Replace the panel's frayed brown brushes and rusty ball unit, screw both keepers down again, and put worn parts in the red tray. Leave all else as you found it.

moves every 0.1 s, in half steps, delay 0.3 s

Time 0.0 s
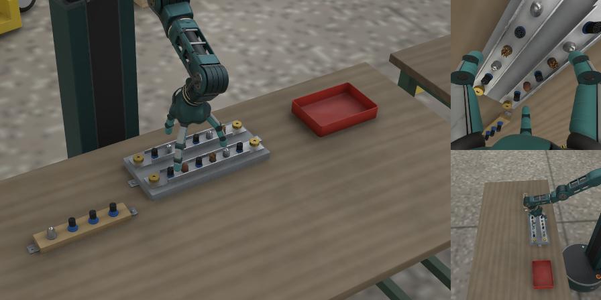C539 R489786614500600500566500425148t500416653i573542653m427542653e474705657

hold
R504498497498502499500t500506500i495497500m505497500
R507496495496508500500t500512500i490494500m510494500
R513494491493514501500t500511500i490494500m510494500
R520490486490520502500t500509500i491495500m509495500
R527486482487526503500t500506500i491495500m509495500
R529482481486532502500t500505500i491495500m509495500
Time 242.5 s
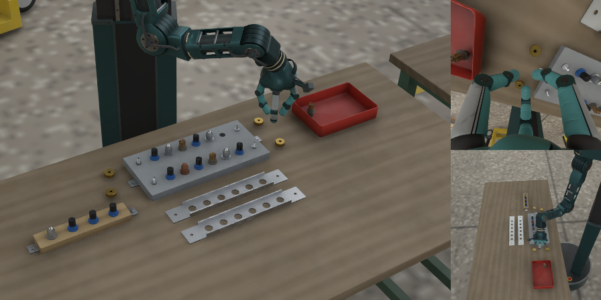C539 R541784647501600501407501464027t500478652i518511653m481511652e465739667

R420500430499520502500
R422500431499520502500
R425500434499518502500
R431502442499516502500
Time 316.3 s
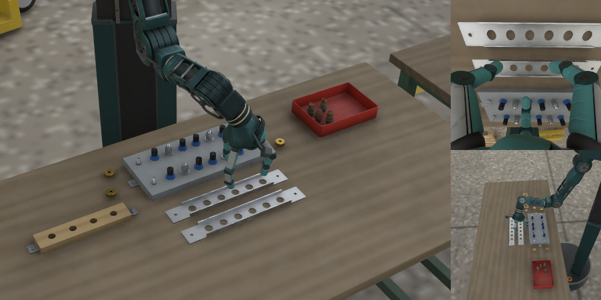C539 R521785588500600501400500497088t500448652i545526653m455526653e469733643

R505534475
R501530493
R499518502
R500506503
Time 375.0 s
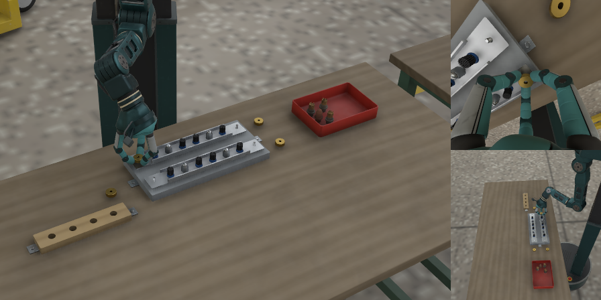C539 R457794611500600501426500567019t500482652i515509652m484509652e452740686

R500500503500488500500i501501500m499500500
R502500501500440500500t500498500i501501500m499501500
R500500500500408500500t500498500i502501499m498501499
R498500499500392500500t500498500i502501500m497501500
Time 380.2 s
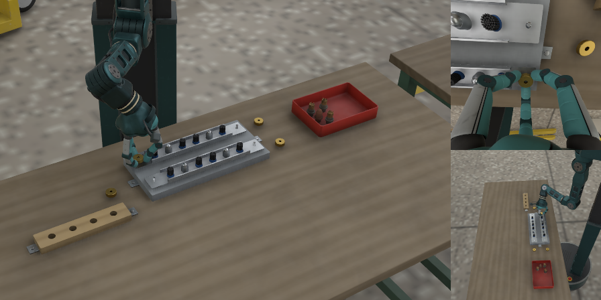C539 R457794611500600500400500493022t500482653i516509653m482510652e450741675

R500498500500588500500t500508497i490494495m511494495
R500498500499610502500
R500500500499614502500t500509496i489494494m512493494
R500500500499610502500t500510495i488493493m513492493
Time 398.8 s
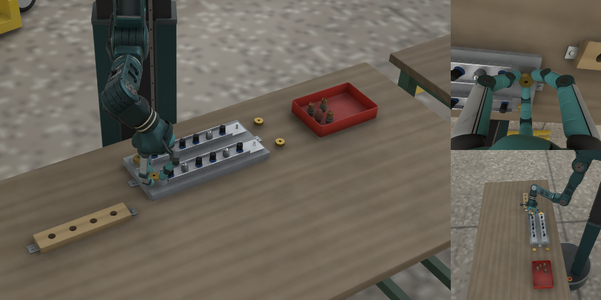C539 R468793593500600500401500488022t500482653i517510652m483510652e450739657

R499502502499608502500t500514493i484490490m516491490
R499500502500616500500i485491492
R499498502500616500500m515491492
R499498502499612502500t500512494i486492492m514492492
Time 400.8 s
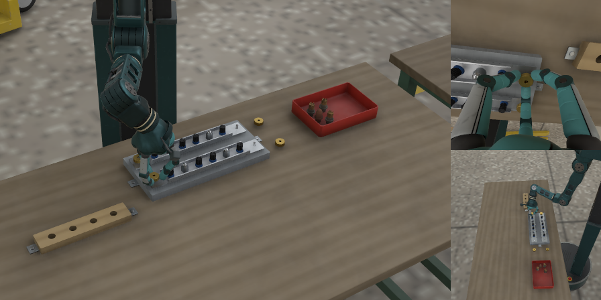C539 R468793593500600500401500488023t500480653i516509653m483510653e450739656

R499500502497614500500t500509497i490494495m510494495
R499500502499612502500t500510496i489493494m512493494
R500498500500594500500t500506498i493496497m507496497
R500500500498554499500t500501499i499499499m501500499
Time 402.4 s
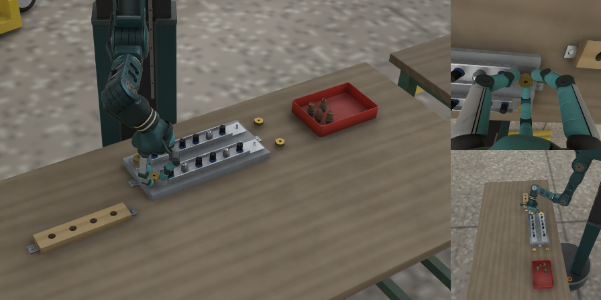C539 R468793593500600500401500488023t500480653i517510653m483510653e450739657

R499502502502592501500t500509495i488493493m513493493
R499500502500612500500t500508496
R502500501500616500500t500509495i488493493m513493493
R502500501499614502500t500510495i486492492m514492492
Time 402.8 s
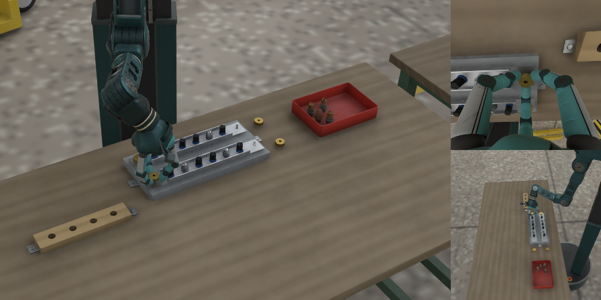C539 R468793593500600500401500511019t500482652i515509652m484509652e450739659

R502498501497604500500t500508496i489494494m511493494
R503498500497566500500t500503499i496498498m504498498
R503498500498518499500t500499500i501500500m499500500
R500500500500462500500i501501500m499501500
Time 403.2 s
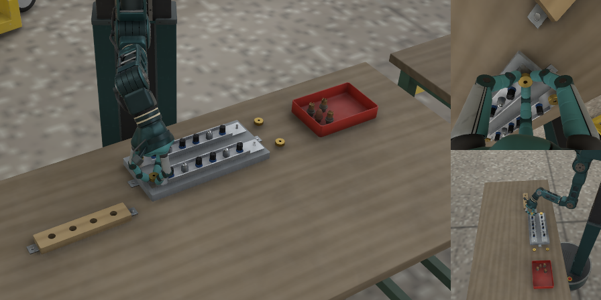C539 R468793593500600501440499580019t500482652i515509652m485509652e450741671

R500500500500420500500t500498500i501501500m498501500
R500500500500396500500t500498500i502501500m498501500
R500500500500388500500t500497500i502501500m497502500
R500500497498384499500i502501500
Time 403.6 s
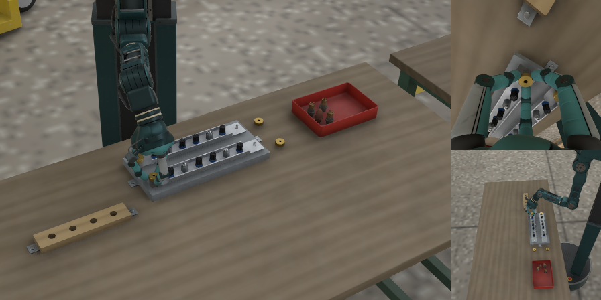C539 R468793593500600501440499580023t500480652i517510652m483510652e450741673

R500498497498386499500t500501500i499499500m501500500
R500498497501422498500t500505500i496498500m503498500
R500500500503466500500
R500500500502492501500t500505500i496498500m504498500
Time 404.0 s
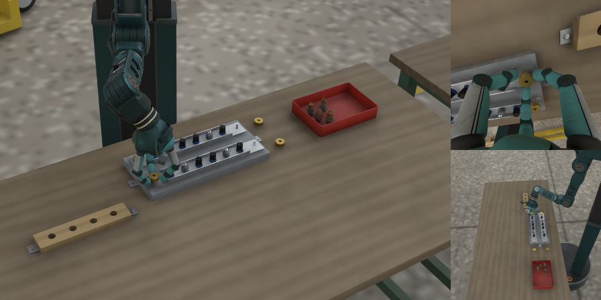C539 R468793593500600500402500522028t500477652i519511652m481511652e450740663

Rt500501499i498499499m502499499
Rt500506497i492495496m508496496
Rt500510495i486492492m514492493
R500500500500504500500t500512494i484491490m515491491
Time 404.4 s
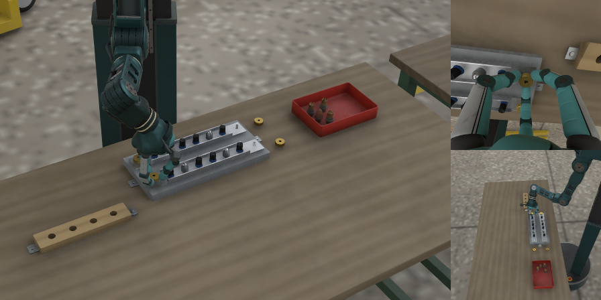C539 R468793593500600500401500486022t500481653i516509653m483510653e450739656

R500500500500538500500i484491491
R500500500500582500500m514492492
R500498500499608502500
R499498502499614502500
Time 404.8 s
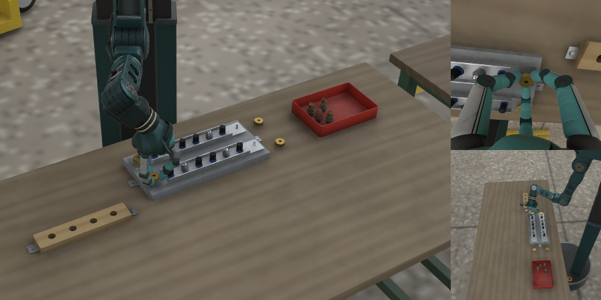C539 R468793593500600501401500490019t500483652i515509652m484509651e450739657

R499500502498614499500
R499500502498610499500t500510495i486492492m513493493
R500498500497578500500t500504498i494496497m506497497
R500498500499536502500t500499500i501500500m499500500
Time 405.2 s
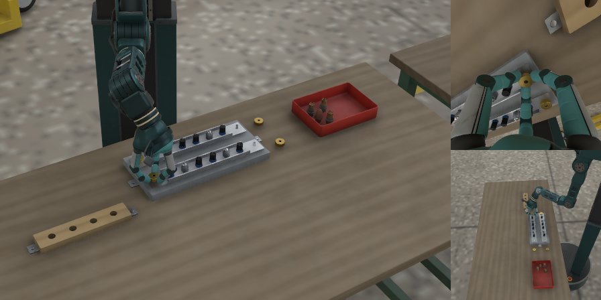C539 R468793593500600501421499561019t500483651i515509652m485509651e450740667

R500500500500480500500
R500500500500430500500t500498500i501501500m499501500
R500500500500400500500t500498500i501501500m498501500
R500500500500390500500t500498500i502501500
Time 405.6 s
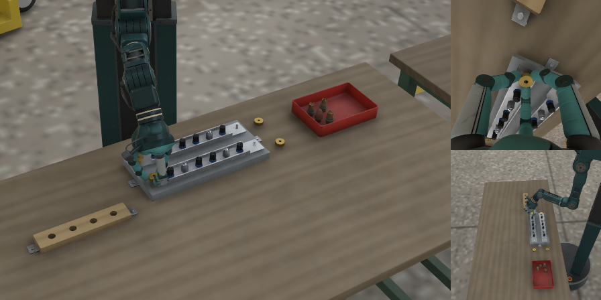C539 R468793593500600500455500589021t500481652i516510652m483510652e450741674

R500500500500386500500
R500500497500384500500
R500498497501410498500t500503501i496498500m503498501
R501498498501454498500
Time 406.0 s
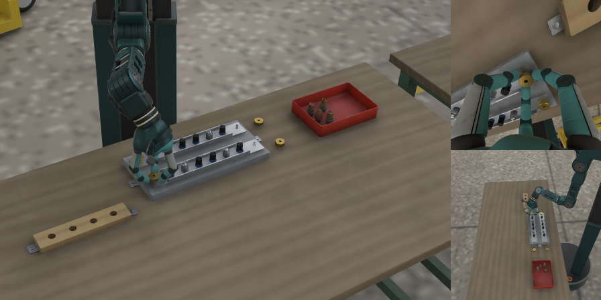C539 R468793593500600500408500538026t500479652i518511652m482511652e450740667

R499500502t500504500
Rt500501499i499499499m502499499
R499502502500526500500t500505497i493496496m507496496
R500502500502570501500t500510495i487492493m513493493
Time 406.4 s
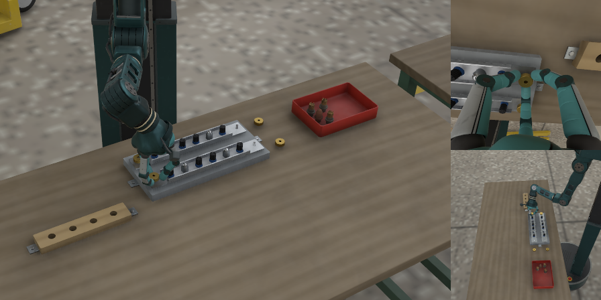C539 R468793593500600500401500487022t500481653i517510653m483510653e450739657

R500500500502602501500t500509496i488493494m511494494
R500498503500614500500i487493494m512493494
R500498503497616500500t500510496i486492493m514492493
R500500503499614502500t500511495i485491492m515491492
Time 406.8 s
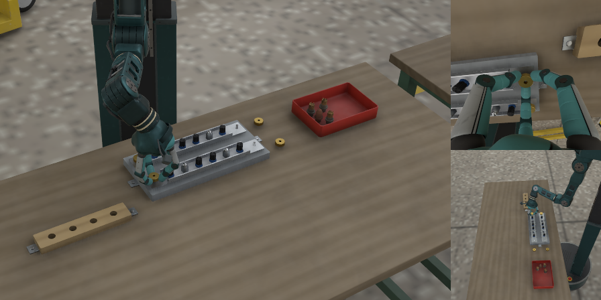C539 R468793593500600501402500519019t500482652i515509652m484509652e450740660

R502498501497590500500t500507497i491495496m508495496
R502498501497550500500t500501500i499500500m501500500
R502500501500498500500t500499500i501501500m499501500
R502500501500444500500t500498500i501501500m498501500
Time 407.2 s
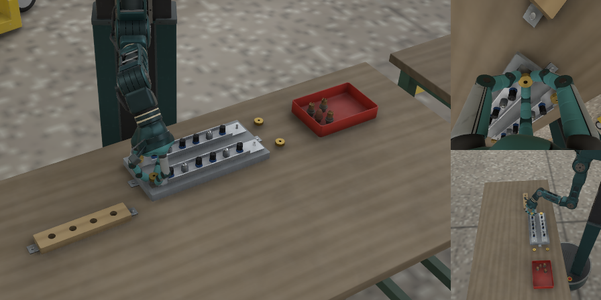C539 R468793593500600501446499584019t500482652i515509652m485509652e450741672

R500500500500408500500t500498499i501501499
R500500500500392500500t500498500i502501500m497501500
R500500497500386500500t500499500
R500500497498384499500t500499500i501501500
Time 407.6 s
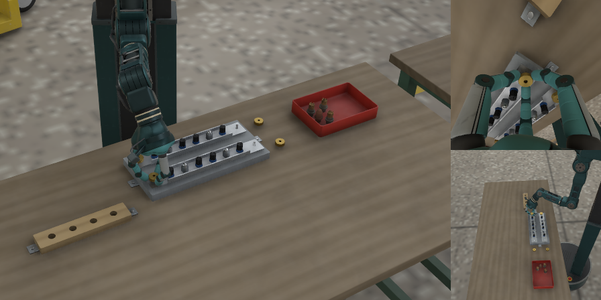C539 R468793593500600500434500576023t500479652i517510652m483510652e450741673

R500498497500398497500t500503500i497498500m503498500
R500498497501440498500t500504500i496498500
R498500499502478501500i496498500m504498500
Ri496498500m499500500
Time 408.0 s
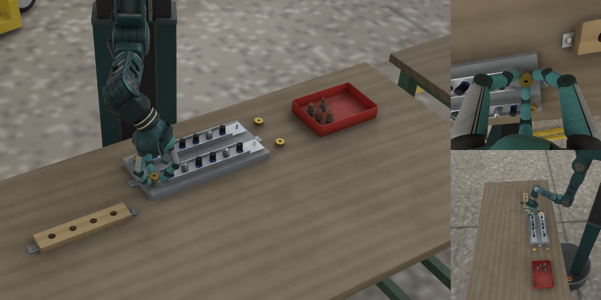C539 R468793593500600500400500505027t500478652i519511652m481511652e450740662

R500500500500516500500t500503498i495497497m506497497
R500500500500558500500t500508496i490494494m511494494
R499500502500596500500t500508496i489494494m512493494
R499500502500612500500
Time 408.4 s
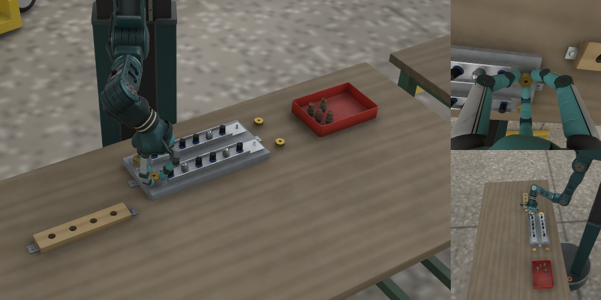C539 R468793593500600500401500488022t500481652i516509653m482510653e450739657

R499500502500614500500t500509496i488493493m513493493
R500500500499614502500t500510495i486492492m514492492
R500498500499602502500t500508497i490494495m510494495
R500498500497560500500t500502499i497498499m503498499
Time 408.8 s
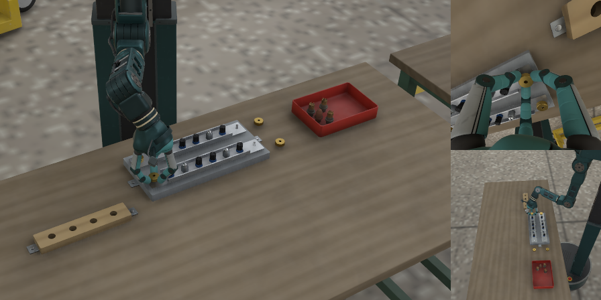C539 R468793593500600501415500552019t500482651i515509652m484509652e450740666

R500498500497510500500t500499500i501500500m499500500
R499500502500456500500t500498500i501501500m499501500
R500500500502416501500t500498500i501501500m498501500
R500500500500394500500t500498500i502501500m498501500
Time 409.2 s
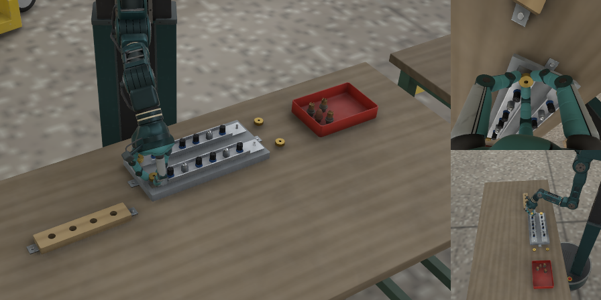C539 R468793593500600500456500590020t500482652i516509652m484509652e450741674

R501500498500388500500t500498500
R500500497501384498500
R500500497501390498500t500501501i498499500m501499501
R500498497500428497500t500503500i496498500m503498500
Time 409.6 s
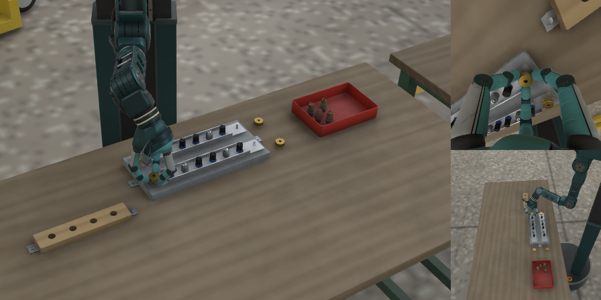C539 R468793593500600500413500549026t500479652i518510652m482511652e450740669

R500500500500470500500t500504500m504498500
Rt500505500i496498500m505497500
R500500503500504500500i500500499m500500499
R499500502500542500500t500503498i494496497m505497497
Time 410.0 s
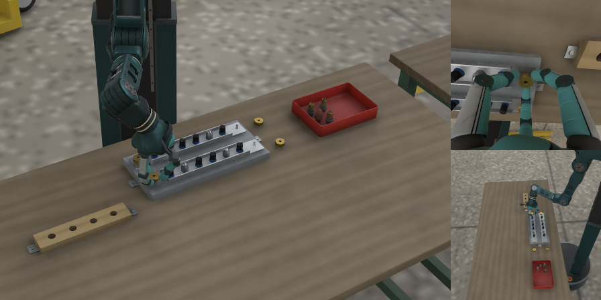C539 R468793593501600500401501488023t500480652i517510653m482510653e450739657

R500502500502586501500t500507496i487493493m511494494
R499500502502610501500t500511494i481489490m517490491
R500498503500616500500i483490490
R500498503497616500500
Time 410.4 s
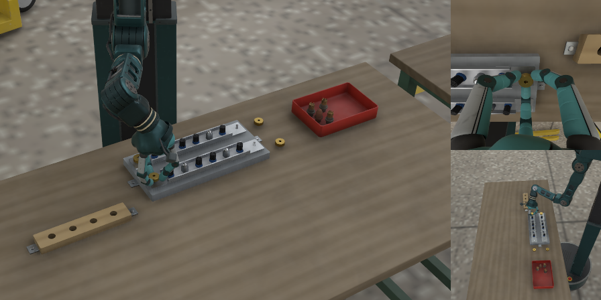C539 R468793593500600500400500506021t500482652i516509652m484510652e450739659

R502498501497610500500t500510495i486492492m513493493
R502498501497576500500t500504498i494497497m506497497
Rt500499500i501500500m499500500
R502500501500476500500
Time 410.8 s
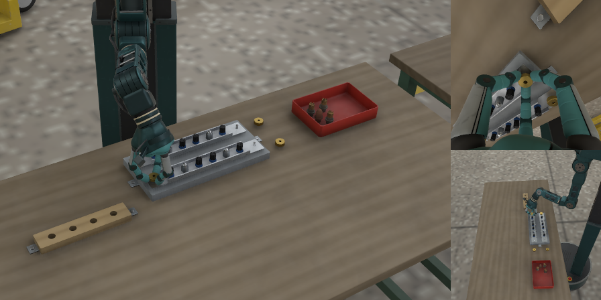C539 R468793593500600501436499577019t500482652i515509652m485509652e450741671

R500500500500428500500t500498500i501501500m499501500
R500500500500398500500t500498500i501501500m498501500
R501500498500388500500t500498500i502501500m497502500
R500500497498386499500
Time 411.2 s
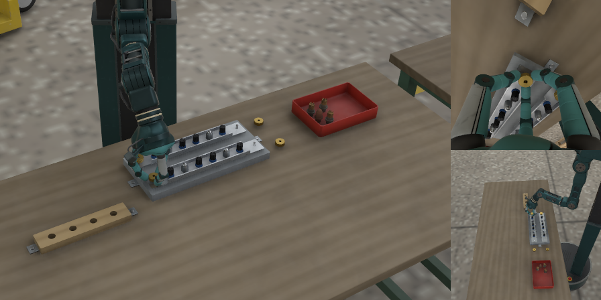C539 R468793593500600501443499582022t500480652i517510653m483510652e450741673

R500498497500386497500i499500500m500500501
R500498497501414498500t500504501i499500500m503498501
R501498498500456500500t500504500m504498500
R500500500t500505500m505497500
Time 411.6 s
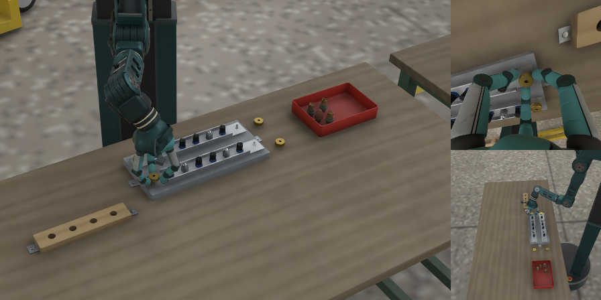C539 R468793593500600500401500517027t500478652i519511653m481511652e450740664

Rt500502499i498499499m503498498
Rt500505498i493496497m508496496
Rt500506497i492495496m509495495
hold
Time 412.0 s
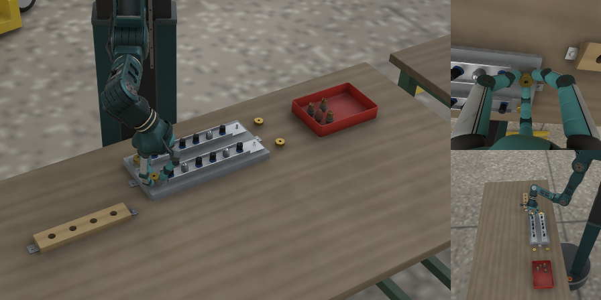C539 R468793593500600500401500487023t500481653i518510653m483510653e450739657

Rt500507497i491495496m510494495
R500500500500510500500t500509496i489494495m513492494
R500500500500550500500t500510495i488493494m514492492
R498500499502592501500t500508496i490494495m511493494
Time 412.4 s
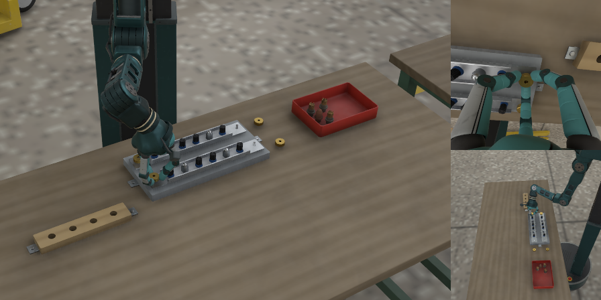C539 R468793593500600500401500487020t500482652i516509652m484509652e450739657

R498500499500612500500m511493494
R500498500499614502500t500509496i489493495m512492494
R499498502499612502500t500510495i487492493m514491492
R500500500498604499500t500508496i490494495m511493494
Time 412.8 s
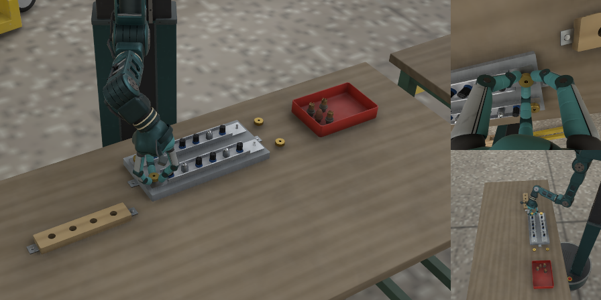C539 R468793593500600501405499531019t500483652i516509652m484509652e450740662

R500500500498566499500t500503499i496498498m504498498
R500498500498520499500t500499500i501500500m499500500
R499500502500464500500t500498500i501501500m499501500
R499500502502420501500t500498500i501501500m499501500
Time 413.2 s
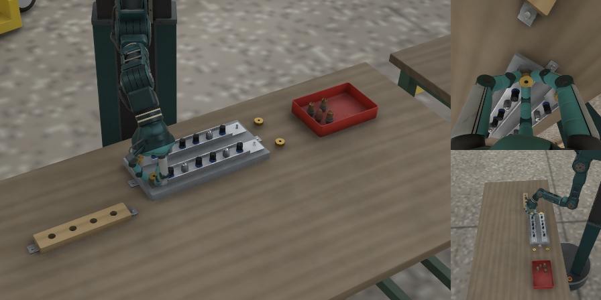C539 R468793593500600500452500588019t500483652i516509652m484509652e450741673

R500500500500396500500t500498500i502501500m498501500
R501500498500388500500t500498500i502501500
R501500498500384500500t500498500m498501500
R500500497501388498500t500501500i499500500m502499500
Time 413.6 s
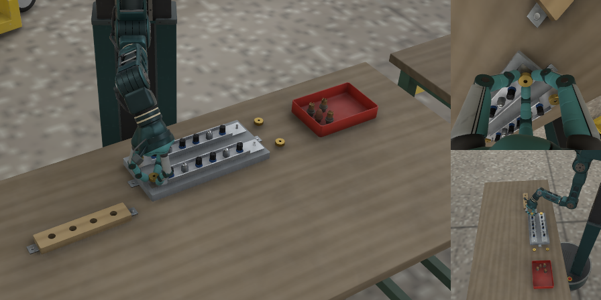C539 R468793593500600501426499568024t500480652i518510652m483510652e450741672

R498500499501422498500t500504500i497498500m505497500
hold
R500500500500494500500t500504500i496498500m504497499
R500500500500502500500t500501500i499500500m503499499
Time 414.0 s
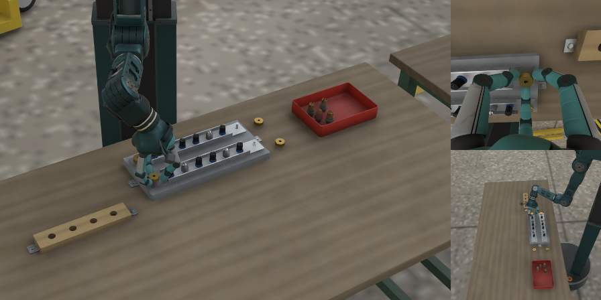C539 R468793593500600500400500495026t500479652i519511652m482510653e450739659

R500500500500536500500t500505497i493496496m509495495
R500500500500582500500t500510495i487493493m515492492
R500500500500610500500
R502498501500614500500
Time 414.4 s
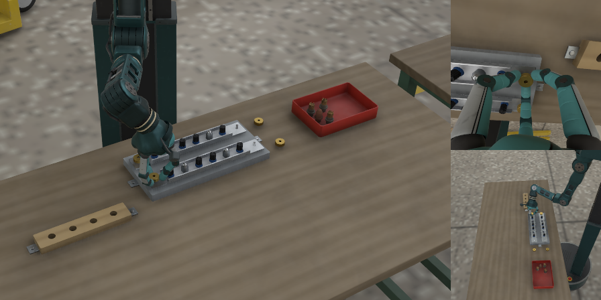C539 R468793593500600500400500491022t500481653i517510653m484509653e450739657

R502498501499614502500t500511495i487493493m515491491
R502498501499610502500t500510495m514492492
R500498500497578500500t500505498i494497497m507496497
Rt500499500i501500500m499500500
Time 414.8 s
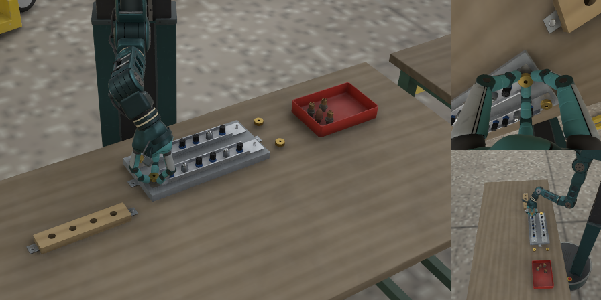C539 R468793593500600501416499554019t500482652i516509652m485509652e450740668

R500498500500476500500
R500500500500428500500t500498500i501501500m499501500
R500500500500400500500t500498500i502501500m498501500
R500500500500390500500t500497500m497501500
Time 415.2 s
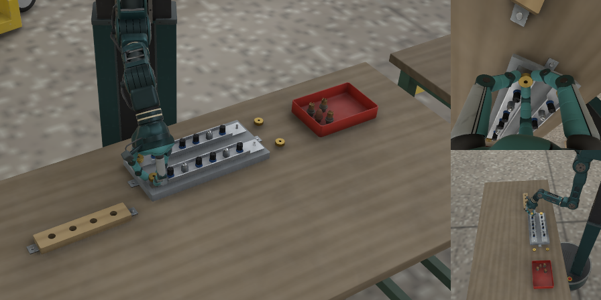C539 R468793593500600500455500589022t500481652i517510652m484509653e450741674

R501500498500386500500
R500500497501384498500t500499500i501501500m497502500
R498500499501408498500t500504500i496498500m505497499
R500500500501452498500
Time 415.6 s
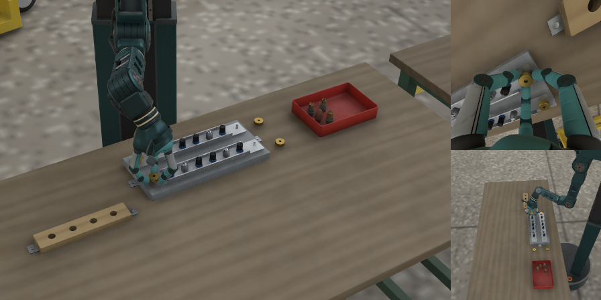C539 R468793593500600500408500538027t500478652i519511652m482511653e450740667

R500500500t500504500m505497500
Rt500504500i499499500m499500500
R500500500500528500500t500502499i497498499m504498498
R500500500499572502500t500506497i491495496m510494495
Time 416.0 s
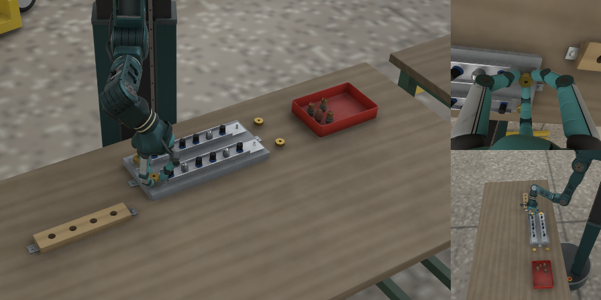C539 R468793593500600500401500486022t500481652i517510652m483510653e450739657

R500500500500604503500t500508496i488493494m514492493
R500500500500614500500t500509496i488493493
R500500500498614499500t500510495i486492492m514492492
R500500500500612500500t500511495i485491492m515491492
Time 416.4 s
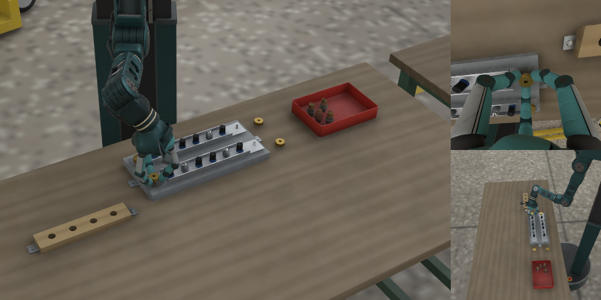C539 R468793593500600500400500509021t500482652i516509652m484509652e450740661

R500498500499590502500t500506497i492495496m509495496
R500498500497548500500t500501500i499500500m501500500
R500500500498496499500t500499500i501500500m499500500
R499500502500444500500t500498500i501501500m499501500
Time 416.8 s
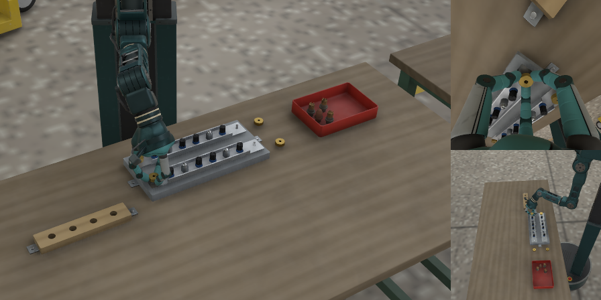C539 R468793593500600501446499584019t500482652i515509652m485509652e450741672

R499500502502408501500t500498500i501501500m498501500
R500500500500392500500t500497500i502501500m498501500
R500500497501386498500t500497500i503501500m497501500
R500500497501384498500
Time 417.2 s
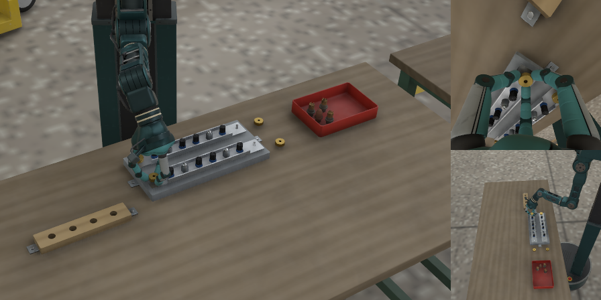C539 R468793593500600500435500576023t500480652i517510653m483510653e450741673

R500498497500398497500t500504500i496498500m504498500
R501498498500442500500
R500500500500480500500m505497500
Rt500505500i496498499m501500499
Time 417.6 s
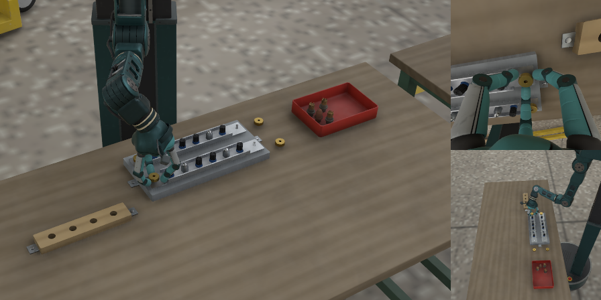C539 R468793593500600500400500505029t500477652i519511653m481511653e450740661

R499500502500514500500t500503499i495497497m506497497
R500502500502556501500t500507496i489494494m511494494
R499502502502594501500t500509495i487492493m514492493
R500500503500612500500t500510495i486492492m515492492
